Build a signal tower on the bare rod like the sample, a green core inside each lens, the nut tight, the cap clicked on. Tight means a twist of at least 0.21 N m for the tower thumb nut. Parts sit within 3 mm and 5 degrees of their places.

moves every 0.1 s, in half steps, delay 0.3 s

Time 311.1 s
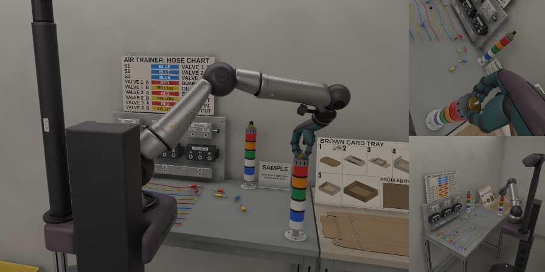C514 R580587536499600500465500594019t513529623i523563624m506563623r490540562l479539557e506521508

R497498500500552500500t509528489l500500498
R499498498500550500500
R499498498500538500500t513528489m499488495r500501498l500501498
hold
hold
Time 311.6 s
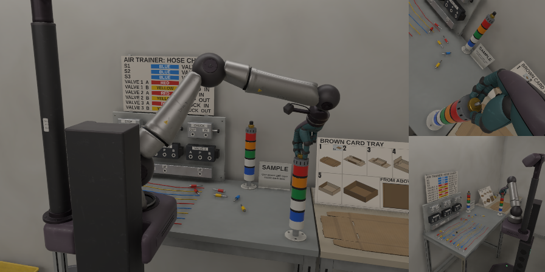C514 R579587536499600500498500600018t508529623i524562624m506564624r490540559l479539553e498515509

Rt515527490i497487495m500489495r499501499l500501499
hold
hold
Rt508514496i498493498m500494498
R497498500t499500500i500499500m499500500r501500500
Rt500498500i500502500m500502500l500499500
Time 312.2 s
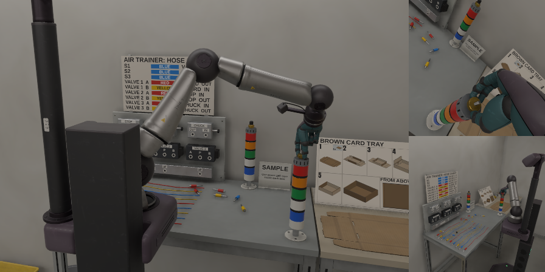C514 R580587536499600500510500599018t508530623i524563625m505563624r490541556l478541551e496513509

Rt500496500i500504500m500504500
Rt503493500i500508500m500508500r500499502l501499502
Rt506492501i500509500m501508501r499499506l501499505
Rt506495501i500506500m501505501
Rt505498501i499502501
R497498500r500500502l500500502
R498498501m500500501r500500502l500500502
